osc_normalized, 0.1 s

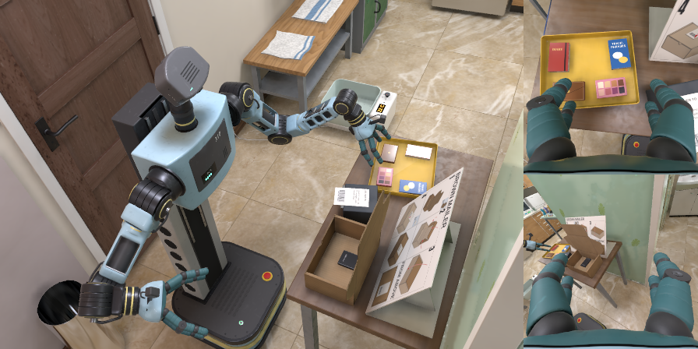R 374 -443 392, 76 53 -37, 47 -85 -24, 112, tips 19 -66 131, 19 66 131, -19 66 131, -19 -66 131. L 514 397 141, 56 5 -83, 10 -100 1, 105, tips 19 61 131, 19 -61 131, -19 -61 131, -19 61 132. Base. Camera 824 -773 1348, -39 55 -74, 88 46 -11

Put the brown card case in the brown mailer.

[0.000, 0.000, 0.000, 0.000, 0.000, 0.000, -1.00, 0.000, 0.000, 0.000, 0.000, 0.000, 0.000, 0.000, 0.000, 0.000, 0.000, 0.000, 0.000, 0.005, 0.133, -0.056, 0.002, -0.005, 0.007, -0.89, 0.000, 0.000, 0.000, 0.000, 0.000, 0.000, 0.000, 0.000, 0.000, 0.000, 0.000, 0.000, 0.000, 0.000, 0.000]
